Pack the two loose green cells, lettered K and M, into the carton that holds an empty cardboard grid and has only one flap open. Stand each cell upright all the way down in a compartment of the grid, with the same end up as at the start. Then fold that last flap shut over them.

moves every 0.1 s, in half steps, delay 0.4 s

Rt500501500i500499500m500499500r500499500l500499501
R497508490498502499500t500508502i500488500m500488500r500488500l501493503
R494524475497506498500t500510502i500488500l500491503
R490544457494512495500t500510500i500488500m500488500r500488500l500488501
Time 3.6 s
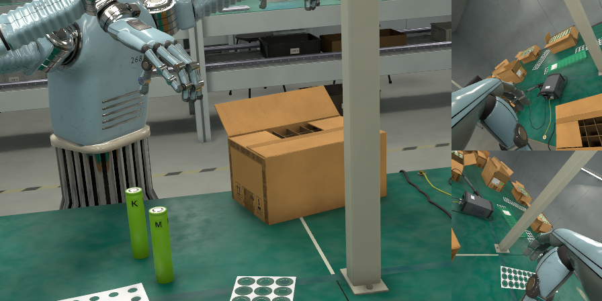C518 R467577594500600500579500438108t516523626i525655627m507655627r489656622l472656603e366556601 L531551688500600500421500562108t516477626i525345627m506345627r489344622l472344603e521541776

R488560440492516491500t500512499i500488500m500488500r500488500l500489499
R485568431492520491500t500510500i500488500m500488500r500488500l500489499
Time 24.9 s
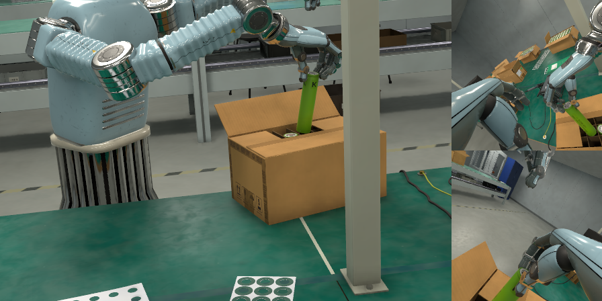C518 R541586655499598521586490550026t516570627i525612628m506613628r489606623l472609606e441570614 L532551688500600500421500562108t516477626i525345627m506345627r489344622l472344603e521540776

R486502495499500492500
R482502501497500488500
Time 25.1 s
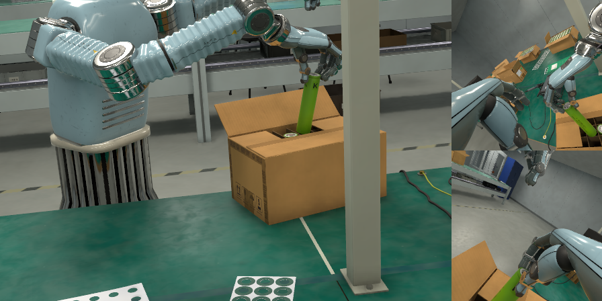C518 R542587654499598521586490550026t516569627i525612628m506613628r489606623l472609606e442570614 L532551688500600500421500562108t516477626i525345627m506345627r489344622l472344603e521540776

R475504509495500484500
R473508515494500485500
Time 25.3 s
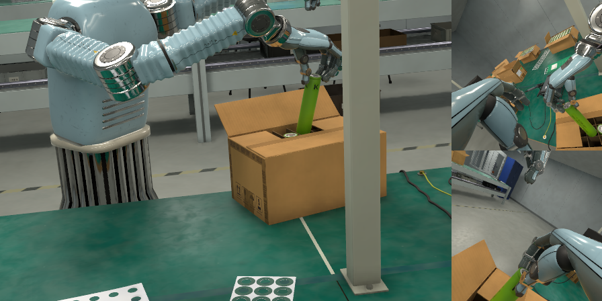C518 R542588654499598522586490550026t516569628i525612628m506613628r489606623l472609606e442571614 L532551688500600500421500562108t516477626i525345627m506345627r489344622l472344603e521540776

R483508509495500491500
hold
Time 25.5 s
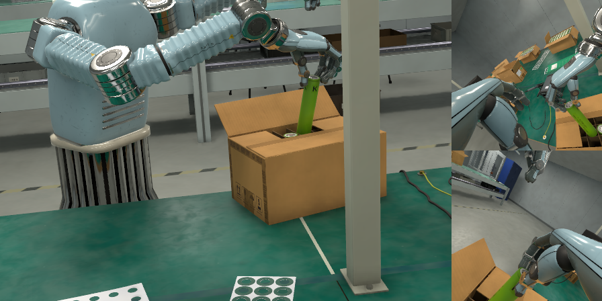C518 R541588653502598521586488550026t517569628i525612628m506612628r489606623l472609606e439572613 L532551688500600500422500562108t516477626i525345627m506345627r489344622l472344603e521540776

R500508503
hold
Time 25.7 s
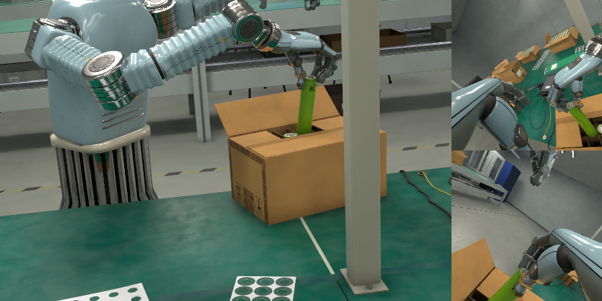C518 R539588653509598519585483550026t517569628i525612627m506612628r489606623l472609606e435574610 L532551688500600500422500562108t516477626i525345627m506345627r489344622l472344603e521540776

R499506502
R500496500
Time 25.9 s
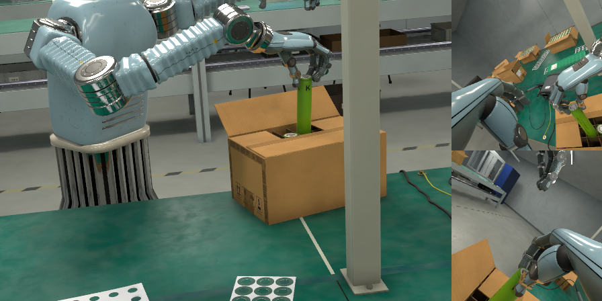C518 R537588654513598517584480550026t517569628i525611627m506612627r489606623l472609606e433576609 L531551688500600500422500562108t516477626i525345627m506345627r489344622l472344603e521540776

R501486498
R506480499504500505500
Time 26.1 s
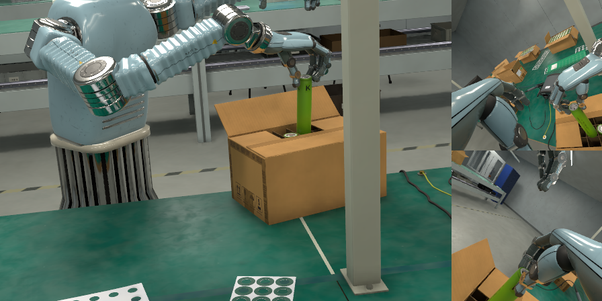C518 R537588654513598517584480550026t517569628i525611627m506612627r489606623l472609606e432576609 L531551688500600500421500562108t516477626i525345627m506345627r489344622l472344603e521540776

R508480499504500511500
R511484499505500514500
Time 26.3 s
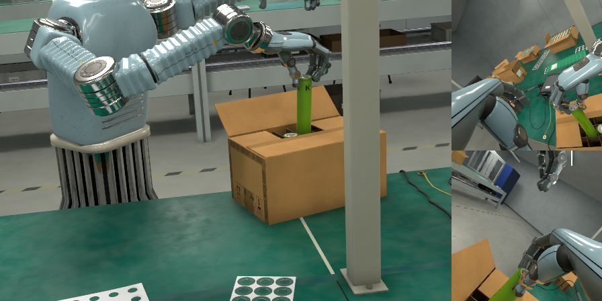C518 R537588654513598517584480550026t517569628i525611627m506612627r489606623l472609606e433576609 L531551688500600500421500562108t516477626i525345627m506345627r489344622l472344603e521540776

R511488499505500514500
R510490500503500512500
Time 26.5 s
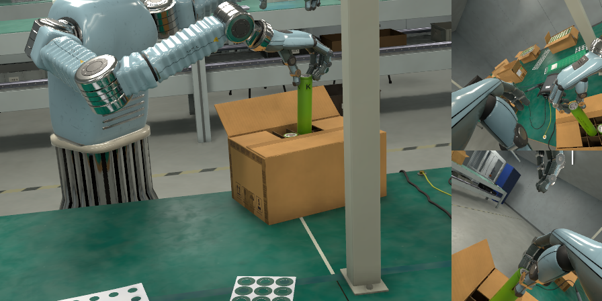C518 R537587654512598517585481550026t517569628i525611627m506612628r489606623l472609606e433575609 L532551688500600500421500562108t516477626i525345627m506345627r489344622l472344603e521541776

R508490499501500508500
hold
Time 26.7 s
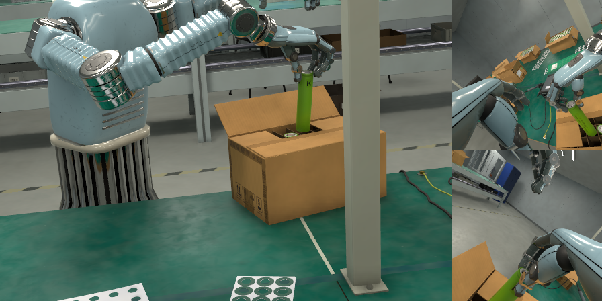C518 R538585654507598519585484550026t517569628i525611627m506612628r489606623l472609606e435573610 L532551688500600500421500562108t516477626i525345627m506345627r489344622l472344603e521540776

R500496500
R497496500500500500500
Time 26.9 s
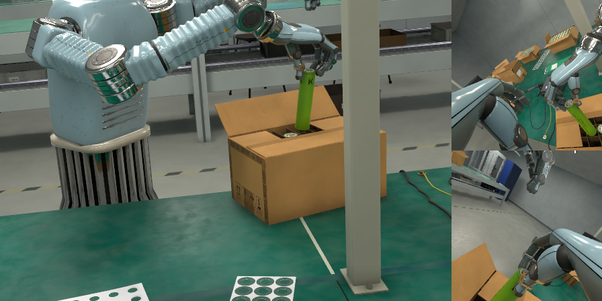C518 R539584654502598521586488550026t517569628i525611627m506612627r489606623l472609606e438571612 L532551688500600500421500562108t516477626i525345627m506345627r489344622l472344603e521540776

hold
R500498500
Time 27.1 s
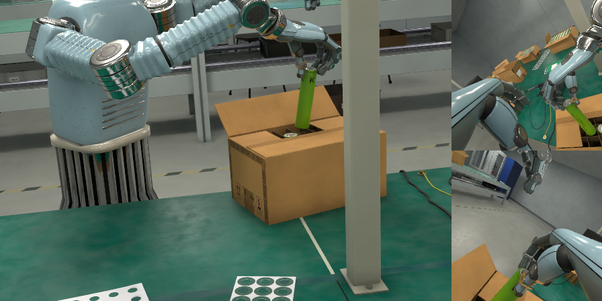C518 R540583654499598521586490550026t517569628i525611627m506612627r489606623l472609606e441569613 L532551688500600500421500562108t516477626i525345627m506345627r489344622l472344603e521540776

R500500500499500502500
R500502500498500503500
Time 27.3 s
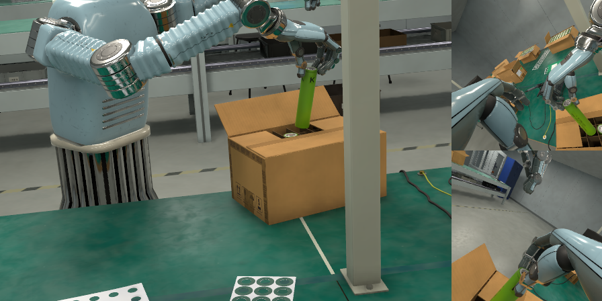C518 R540583654499598521586490550026t517569628i525611627m506612627r489606623l472609606e441569613 L532551688500600500422500562108t516477626i525345627m506345627r489344622l472344603e521540776

R502502501498500503500
R502502501496498502500
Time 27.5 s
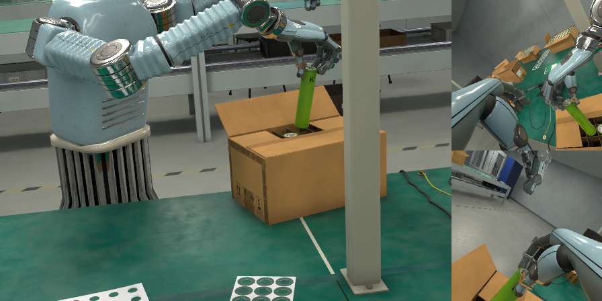C518 R540583654499598521586490550026t517569628i525611627m506612627r489606623l472609606e441568613 L532551688500600500422500562108t516477626i525345627m506345627r489344622l472344603e521540776

R499502502
R499504502500500500500
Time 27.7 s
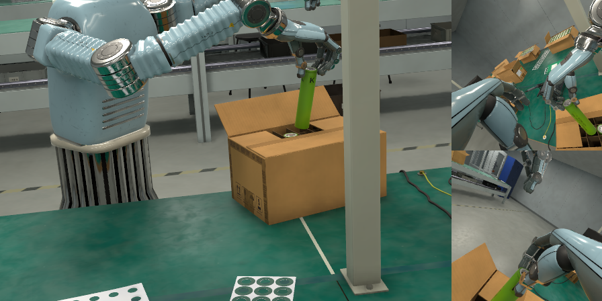C518 R540584654498598520586492550026t517569628i525611627m506612627r489606623l472609606e441568613 L532551688500600500422500562108t516477626i525345627m506345627r489344622l472344603e521540776

R502504501
R506504502
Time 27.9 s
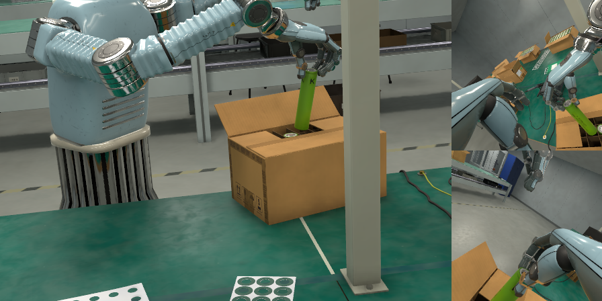C518 R540584654497598519586493550026t517569628i525611627m506612627r489606623l472609606e442568614 L532551688500600500421500562108t516477626i525345627m506345627r489344622l472344603e521540776

R508504503
R508504503
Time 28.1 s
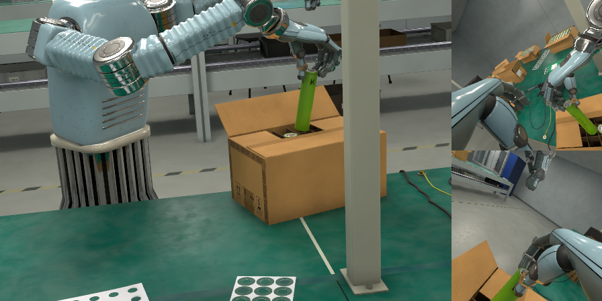C518 R541585654496598518586494551026t517569628i525611627m506612627r489606623l472609606e442568614 L532551688500600500421500562108t516477626i525345627m506345627r489344622l472344603e521540776

R504504498
R502504494
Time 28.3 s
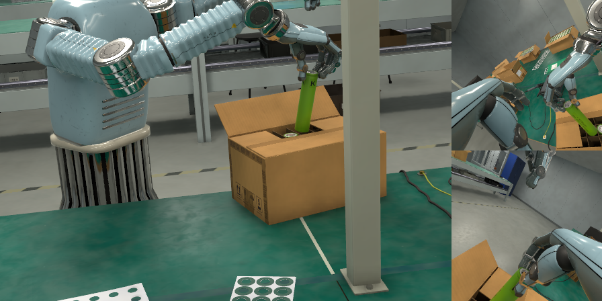C518 R541586654496598519586493551026t517569628i525611627m506612627r489606623l472609606e442568614 L532551688500600500421500562108t516477626i525345627m506345627r489344622l472344603e521540776

R499504492501500498500
R493504492501500496500
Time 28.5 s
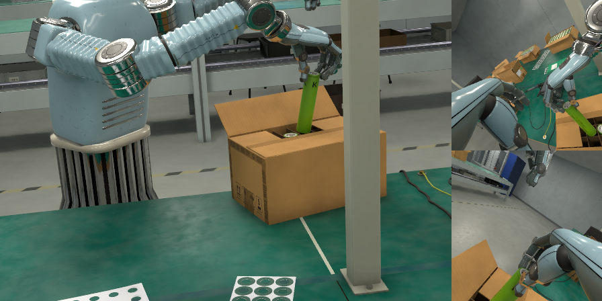C518 R542587655496598519586494551026t517569628i525611627m506612627r489606623l472609606e443568615 L532551688500600500421500562108t516477626i525345627m506345627r489344622l472344603e521540776

R486502495499502492500
R480502500497502488500e467514477
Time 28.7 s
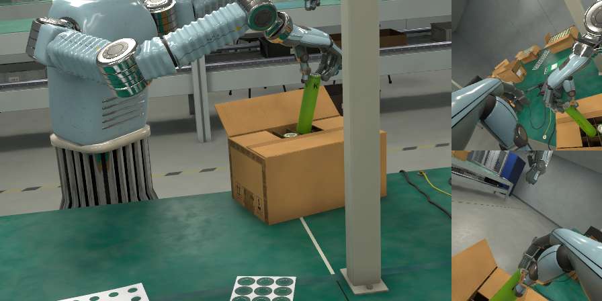C518 R542587654496598519586494551026t517569628i525611627m506612627r489606623l472609606e443569615 L532551688500600500421500562108t516477626i525345627m506345627r489344622l472344603e521540776

R475502509495500484500e462514473
R475504513493500482500
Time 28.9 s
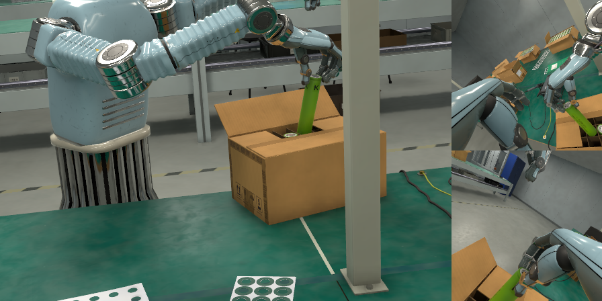C518 R542588653497598519586493551026t517569628i525611627m506612627r489606623l472609606e443569615 L532551688500600500421500562108t516477626i525345627m506345627r489344622l472344603e521540776

R483502509
hold
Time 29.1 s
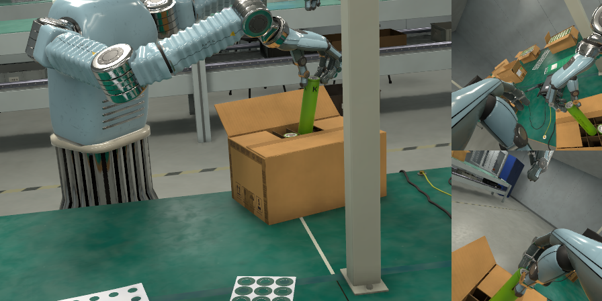C518 R541589653501598518586490550026t517569628i525611627m506612627r489606623l472609606e441571613 L532551688500600500422500562108t516477626i525345627m506345627r489344622l472344603e521540776

R499498502
hold
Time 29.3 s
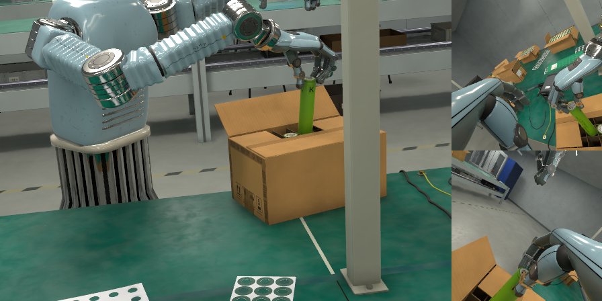C518 R539589654506598516585486550026t517569628i525611627m506612627r489606623l472609606e437573610 L532551688500600500422500562108t516477626i525345627m506345627r489344622l472344603e521541776

R499500502
R494508505498500496500
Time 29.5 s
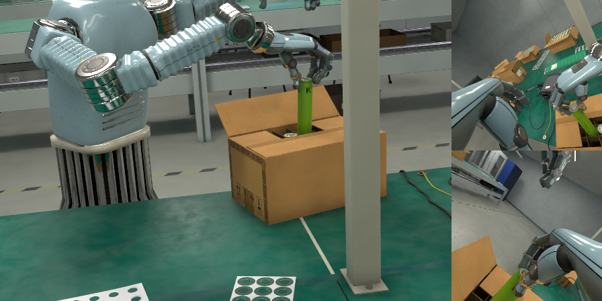C518 R537589655511598515585483550026t517569628i525611627m506612627r489606623l472609606e434574609 L531551688500600500422500562108t516477626i525345627m506345627r489344622l472344603e521541776

R488518509495500494500
R489528507495500494500
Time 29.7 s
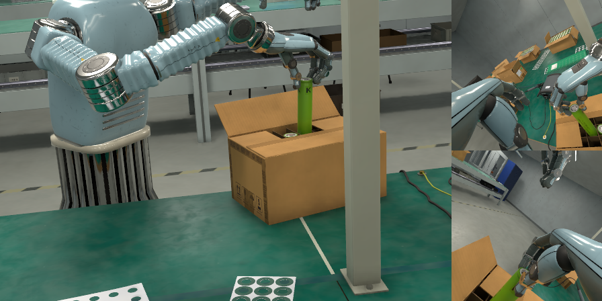C518 R537590655510598515585484550026t517569628i525611627m506612627r489606623l472609606e434574609 L532551688500600500421500562108t516477626i525345627m506345627r489344622l472344603e521541776

R495534504
R496546502
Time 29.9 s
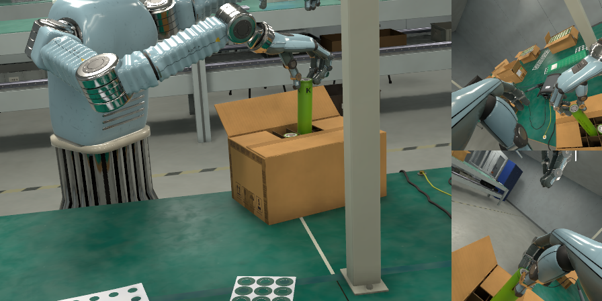C518 R537590655511598515585483550026t517569628i525611627m506612627r489606623l472609606e434574609 L532551688500600500421500562108t516477626i525345627m506345627r489344622l472344603e521541776

R499554502
R500556500
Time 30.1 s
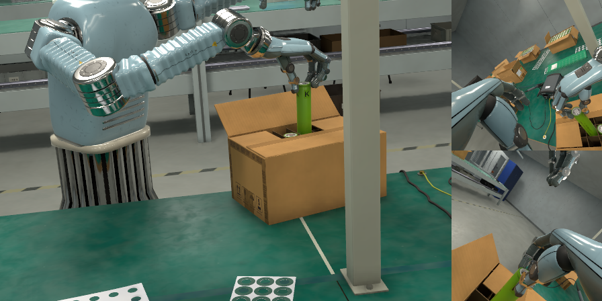C518 R536593656514598512584482551026t517569628i525611627m506612627r489606623l472609606e432576608 L532551688500600500422500562108t516477626i525345627m506345627r489344622l472344603e521541776

R498554499
R497542500
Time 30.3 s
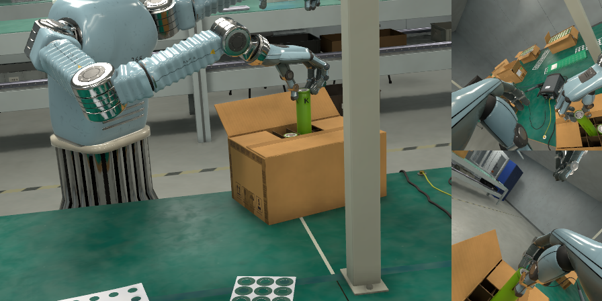C518 R536597656515598512584481551026t517569628i525611627m506612627r489606623l472609606e431578608 L532551688500600500421500562108t516477626i525345627m506345627r489344622l472344603e521541776

R499528502
R499522502
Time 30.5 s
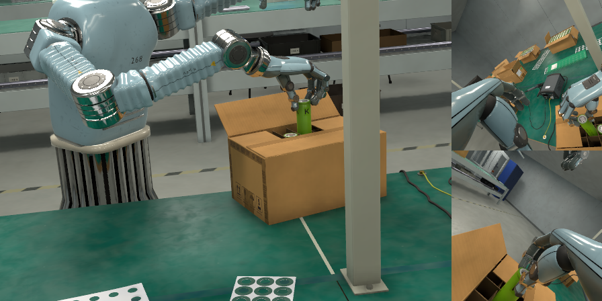C518 R536604656514598512584482551026t517569628i525611627m506612627r489606623l472609606e430582608 L532551688500600500421500562108t516477626i525345627m506345627r489344622l472344603e521541776

R499520502t501509498i499494499m500497500
Rt500503500i500498500m500499500
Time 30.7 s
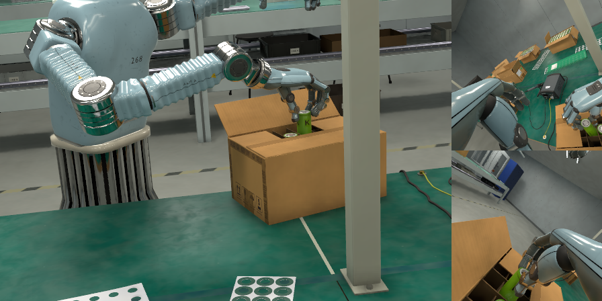C518 R536610656514598512584482551026t517569628i525611627m506612627r489606623l472609606e429586609 L532551688500600500421500562108t516477626i525345627m506345627r489344622l472344603e521541776

R499502502t500500498i500501500m500501500r500501500l500501500
Rt500497499i500503500m500503500r500504500l500504500
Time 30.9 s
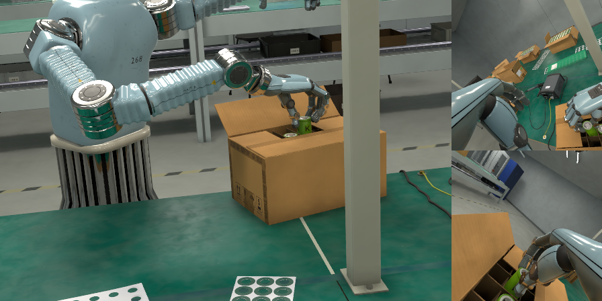C518 R536613656514598512584482551026t517569628i525611627m506612627r489606623l472609606e428588610 L532551688500600500421500562108t516477626i525345627m506345627r489344622l472344603e521541776

Rt500496499i500505500m500505500r500506500l500506500
R498498499t500495500i500503500m500503500r500509500l500509500
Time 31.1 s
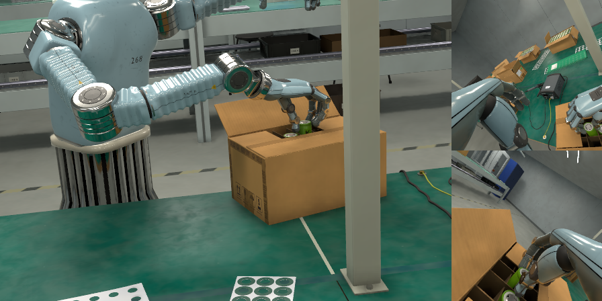C518 R536616656514598512584482551027t517569628i525612627m506612628r489606623l472609606e428589610 L532551688500600500421500562108t516477626i525345627m506345627r489344622l472344603e521541776

Rm500501500
Rm500499500
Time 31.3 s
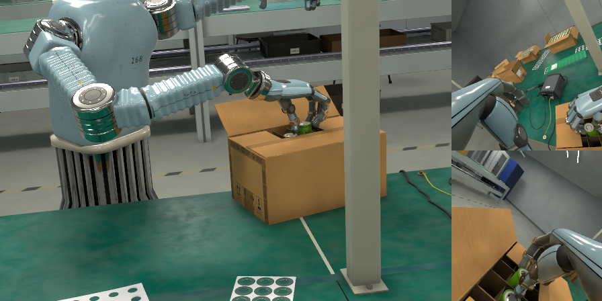C518 R536616656514598512584482551029t516567627i525613628m506613628r489607623l472609606e428590610 L532551688500600500421500562108t516477626i525345627m506345627r489344622l472344603e521541776

hold
hold
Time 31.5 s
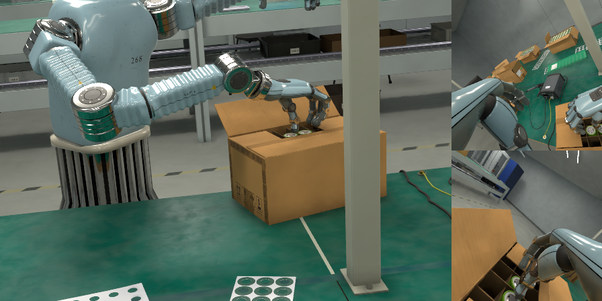C518 R536615656514598512584481551035t516565627i525616628m506616628r489611623l472614607e428589610 L532551688500600500421500562108t516477626i525345627m506345627r489344622l472344603e521541776

R496484505498506499500t500488501i500512500m500512500r500512500l501509499
R496468512498516499500t500484501i500515500m500515500r500516500l501515500
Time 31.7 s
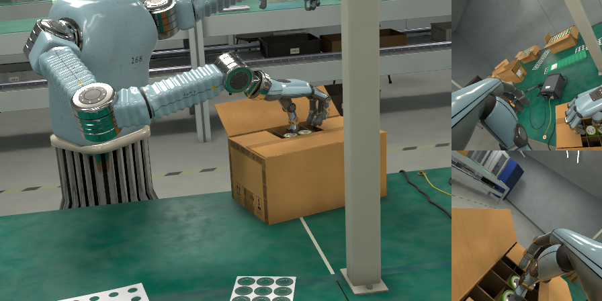C518 R536615656514598512584482551037t516562627i525616628m506616628r489616623l472619606e428589610 L532551688500600500421500562108t516477626i525345627m506345627r489344622l472344603e521541776

R490452525498524499500
R487442540500530500500l500506500
R486450545500532500500
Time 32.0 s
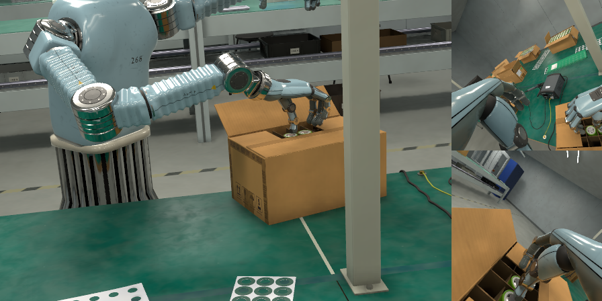C518 R536615656514598512584482551037t516562627i525616628m506616628r489616623l472619606e428589610 L532551688500600500421500562108t516477626i525345627m506345627r489344622l472344603e521541776

R486466547498534499500
R484472556498534499500
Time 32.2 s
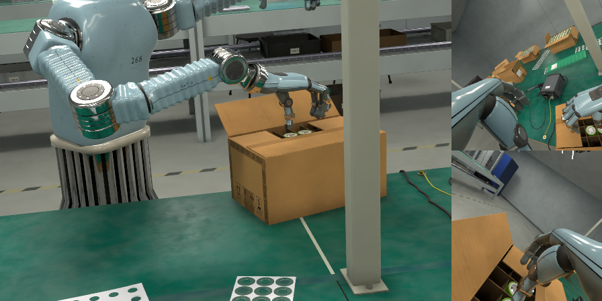C518 R535611658516598510588482544062t516550628i525629628m507628628r489630623l473631607e427587609 L532551688500600500421500562108t516477626i525345627m506345627r489344622l472344603e521541776

R481472564498534499500
R480474568498534499500
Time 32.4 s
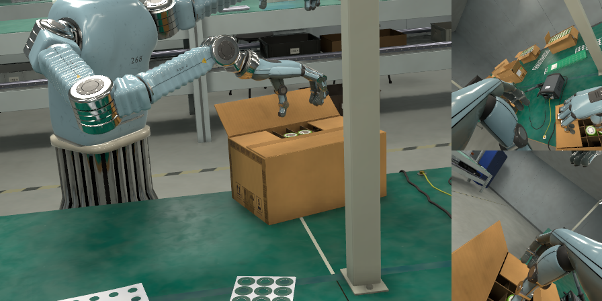C518 R534604662517598508593481533067t516547628i525631628m506631628r489632623l473634606e428585608 L531551688500600500422500562108t516477626i525345627m506345627r489344622l472344603e521541776

R481476567500532500500e570486554
R483484555499532502500
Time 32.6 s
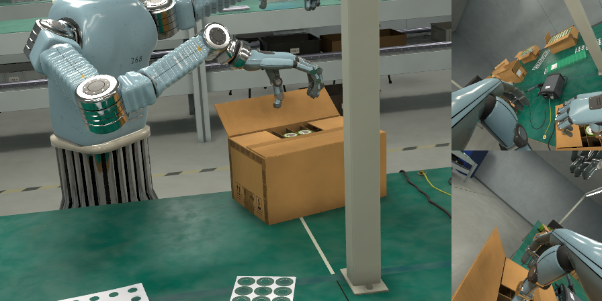C518 R532601668518598505596481520068t516546628i525631628m506631628r489632623l473634606e431585610 L532551688500600500421500562108t516477626i525345627m506345627r489344622l472344603e521541776

R487496543497530500500
R491518531497528500500
